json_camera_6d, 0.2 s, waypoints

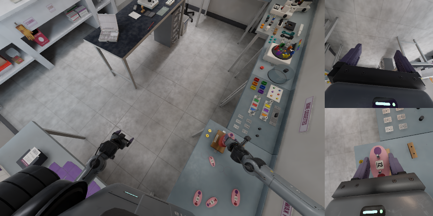R 484 217 802, 34 -18 92, 84 50 -21, 54. L -254 194 784, 9 -8 99, -86 -50 4, 94. Base. Camera 984, 0 -36 -93
{"right": {"position": [0.484, 0.217, 0.802], "rotation": [0.427, -0.846, -0.319, 0.838, 0.503, -0.211], "gripper": 0.054}, "left": {"position": [-0.254, 0.194, 0.784], "rotation": [-0.498, 0.860, 0.113, -0.863, -0.504, 0.040], "gripper": 0.094}, "base": [0.000, 0.000, 0.000]}

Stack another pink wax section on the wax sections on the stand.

{"right": {"position": [0.484, 0.223, 0.821], "rotation": [0.436, -0.844, -0.313, 0.838, 0.507, -0.200], "gripper": 0.044}, "left": {"position": [-0.254, 0.194, 0.784], "rotation": [-0.498, 0.860, 0.113, -0.862, -0.505, 0.040], "gripper": 0.094}, "base": [0.000, 0.000, 0.000]}
